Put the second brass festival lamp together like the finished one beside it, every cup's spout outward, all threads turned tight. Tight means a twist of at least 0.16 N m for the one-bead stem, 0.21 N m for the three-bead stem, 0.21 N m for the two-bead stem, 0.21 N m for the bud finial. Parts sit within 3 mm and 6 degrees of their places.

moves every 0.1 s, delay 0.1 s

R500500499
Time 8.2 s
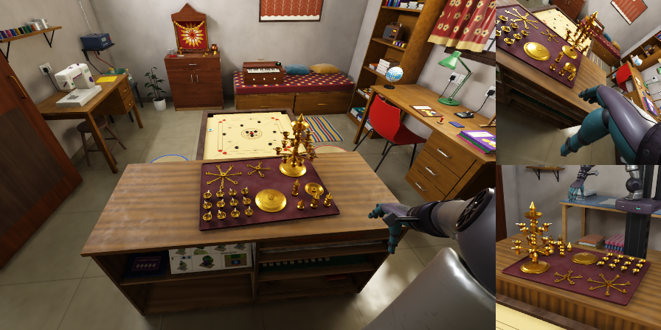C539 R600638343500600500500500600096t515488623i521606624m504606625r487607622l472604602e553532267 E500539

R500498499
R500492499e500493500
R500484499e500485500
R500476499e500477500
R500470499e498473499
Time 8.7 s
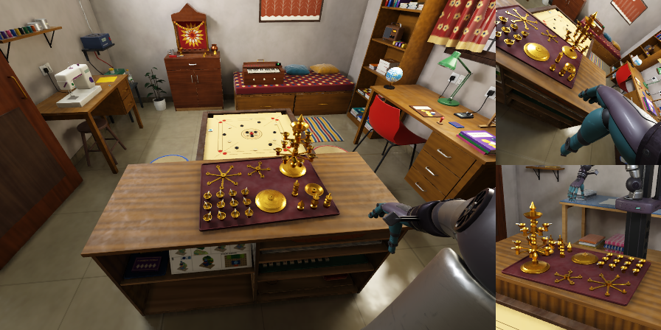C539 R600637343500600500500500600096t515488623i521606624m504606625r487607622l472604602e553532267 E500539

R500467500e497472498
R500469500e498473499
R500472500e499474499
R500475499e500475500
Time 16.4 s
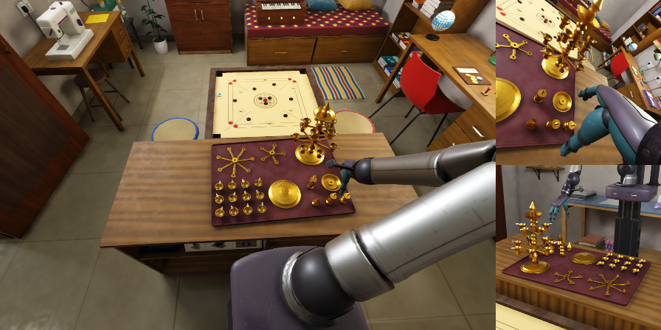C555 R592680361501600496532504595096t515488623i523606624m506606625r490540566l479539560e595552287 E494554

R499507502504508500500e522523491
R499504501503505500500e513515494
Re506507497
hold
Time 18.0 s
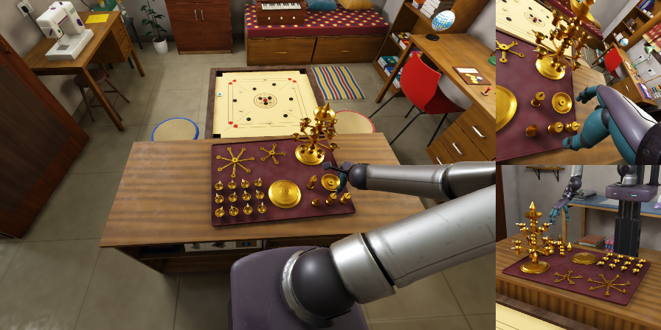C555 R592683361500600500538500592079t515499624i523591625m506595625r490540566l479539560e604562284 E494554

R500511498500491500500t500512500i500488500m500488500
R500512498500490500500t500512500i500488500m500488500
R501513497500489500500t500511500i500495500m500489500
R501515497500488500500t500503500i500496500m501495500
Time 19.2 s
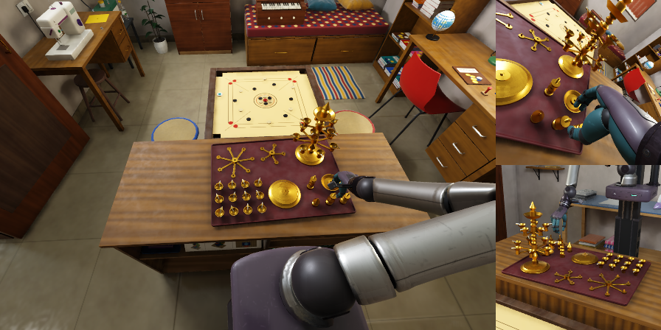C555 R593698360500600500507500600040t515519624i524574625m507575625r490540566l479539560e612576281 E494554

R500506499501498500500
R499503499
hold
hold
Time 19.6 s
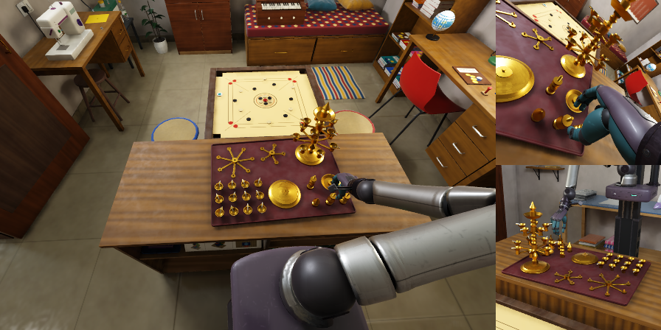C555 R593700359500600500505500600041t515519624i524575625m507575625r490540566l479539560e614579280 E494554

R499505500e503507500
R499510500e505512500
R499514499e506517500
R499515499e506517500
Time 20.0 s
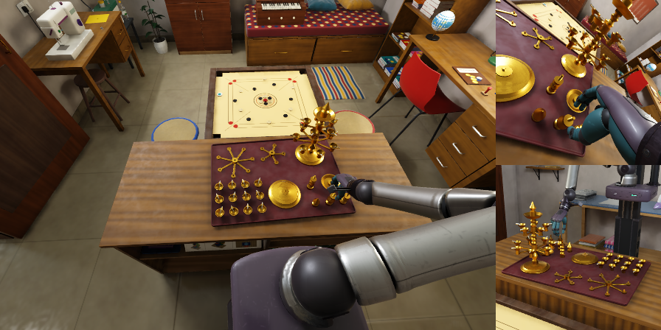C555 R593702360500600500505500600041t515519624i524575625m507575625r490540566l479539560e615581280 E494554

R499514499e505517500
R499514499500500499500t500501500e505516501
R499514499t500506499i500497499m499497499r500500499l500500499e505516500
R499513499t500503500i500497500m500497500r499500500l500499500e504515501
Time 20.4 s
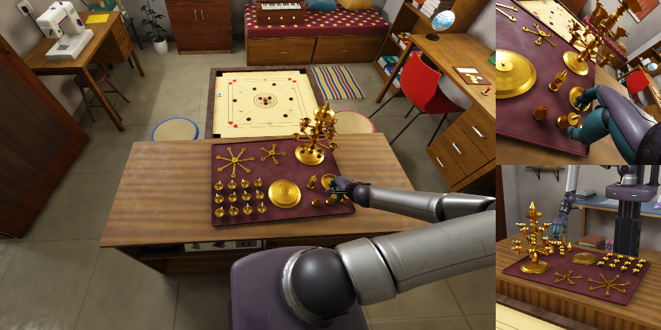C555 R593707359500600500505500600041t515519624i524575625m507575625r490540566l479539560e617586280 E494554

R499509500t500507499i500496500m500497500r500500499l500500499e503511500
Rt500499500i500501500m500501500r500500501l500500501e501506501
Ri501500500m500500501
R499500499t500502500i500496500m500496500
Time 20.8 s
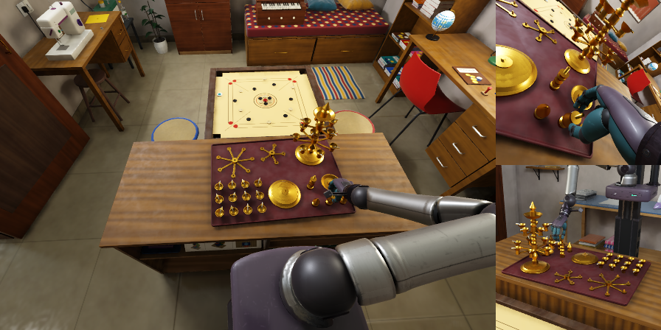C555 R593710360500600500505500600034t515524624i524572625m506572625r490540566l478539560e618591281 E494554

Ri500496500
R500500499t500503501i500495500m500494500
Rt500503500i500496500m500495500
Rt500503500i500496500m500495500
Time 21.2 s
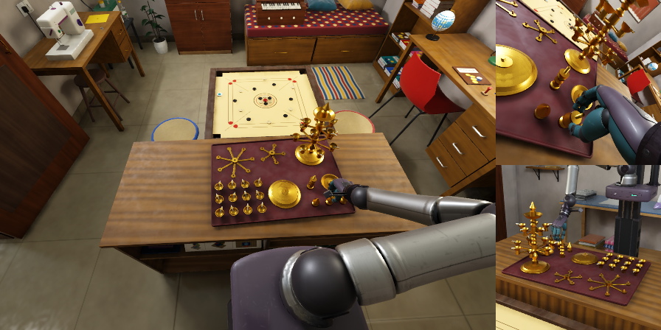C555 R593710360500600500505500600026t515525624i524567625m506567625r490540567l478539560e618591281 E494554

Rt500499500i500495500m500495500
Rt500499500i500496500m500500499
Rt500502500i499500500m500499499
Rt500511498i499498499m500496498r500500498l501500498
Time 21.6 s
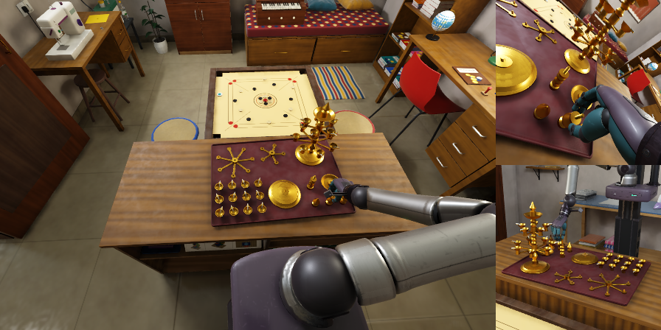C555 R593710360500600500505500600024t515525624i524563626m506564625r490540567l478539560e618591281 E494554

Rt501518495i499494498m499492497r500500497l501500497
Rt501515496r500500497
Rt501515496i499493498m500491497r500500497l501500497
Ri499492498r500500497
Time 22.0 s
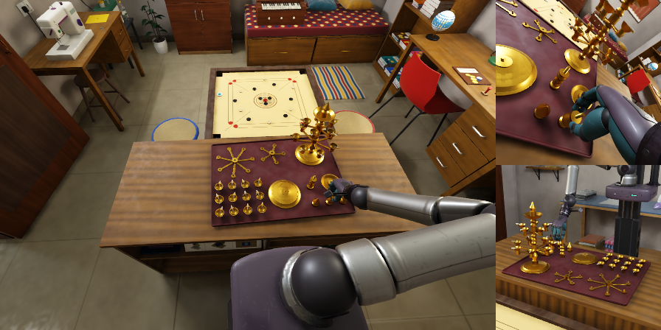C555 R593710360500600500505500600021t516528624i524563625m506564625r490540564l479539557e618591281 E494554

Rt500515496r500500497l501500498
Rt500516495r500500497l500500498
Rl500500498
Rt501517495m499491497r500501497l500500498
Rl500501498
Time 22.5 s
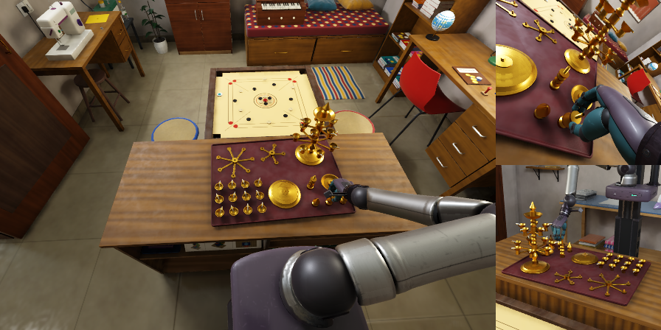C555 R593710360500600500505500600021t516528624i524563625m507564625r490540560l479539554e618591281 E494554

Rt501518495
R499493499500498500500i498492497r499501498l500501499
R499482499500494500500t501519494m500490496l500501499
R495466500500488500500t501520494i498491497r500501499
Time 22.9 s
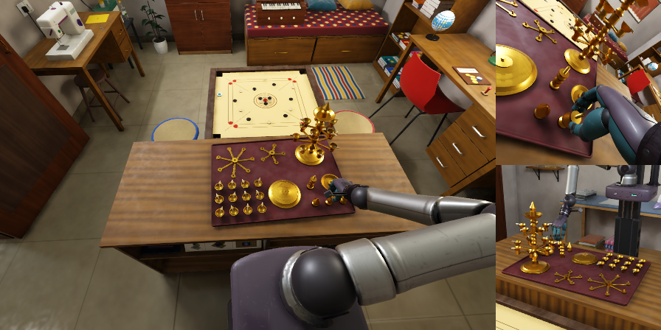C555 R593710359500600500504500600020t516528624i524563625m506564626r490541557l479540552e618590281 E494554

R490450502500481500500i499490497m500489496r500502499l500501499
R478445505500474500500
R462451508500468500500
R448467510500465500500
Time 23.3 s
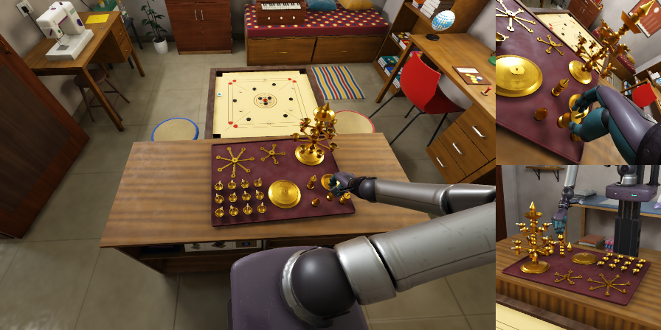C555 R590697360501600500485500599020t516528624i524563625m507564626r490543556l478542551e612575282 E494554

R438484513500465500500
R434497514500467500500
R432505515500468500500e483506547
R433509514500470500500
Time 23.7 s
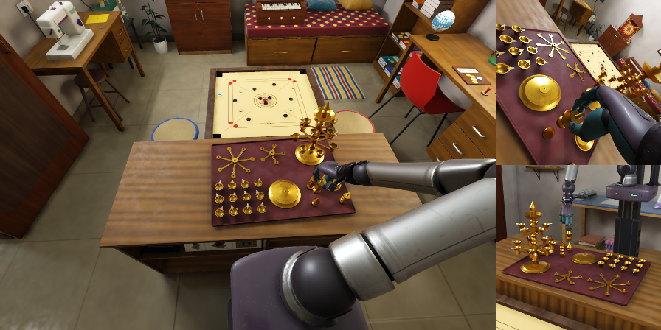C555 R572689365501600500448500585020t516528624i524563625m507564626r490543556l478542551e606568291 E494554

R434511514500471500500
R443513511500475501500
R457515508500480501500
R473514505500488500500
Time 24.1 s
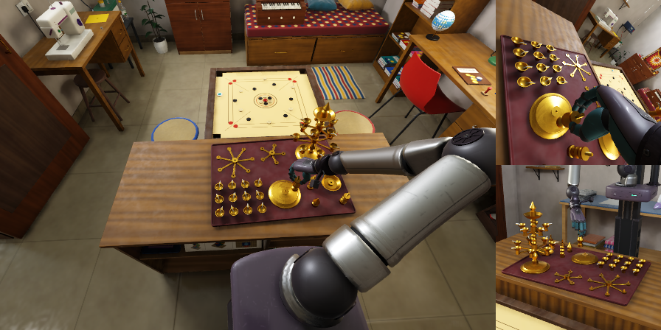C555 R550693370501600500422500563020t516528624i524563625m507564626r490543556l478542551e599572307 E494554

R486508502500494500500
hold
R499499499
hold
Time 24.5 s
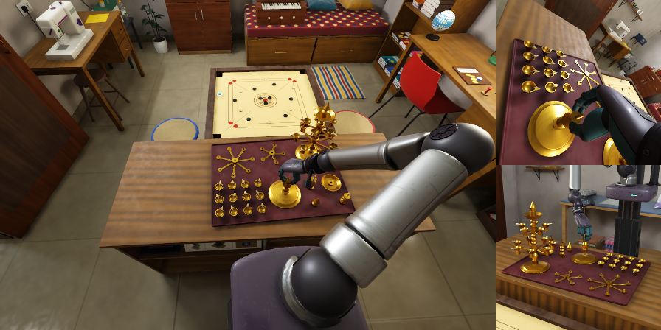C555 R543697371500600500416500554020t516528624i524563625m507564626r490543556l478542551e597576313 E494554

hold
R500499499
R499500500
R499502500
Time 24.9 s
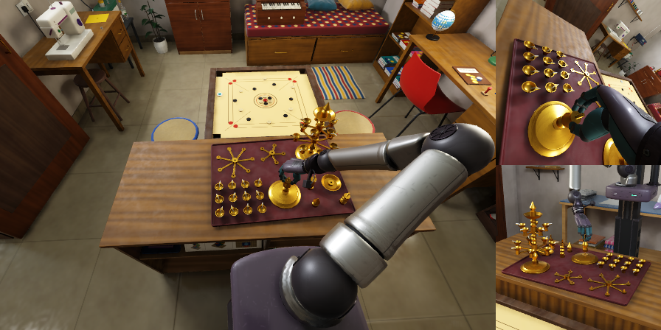C555 R543697371500600500416500554020t516528624i524563625m507564626r490543556l478542551e597576313 E494554

R499503500
R499503499
R500503499
R500503499
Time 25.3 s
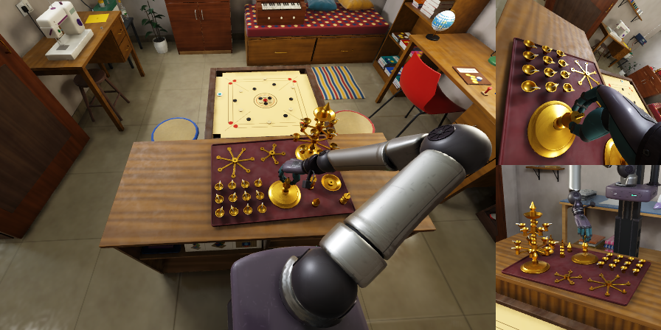C555 R543699371500600500416500554020t516528624i524563625m507564626r490543556l478542551e597577314 E494554

R500504499
R499504499
R499504499
hold
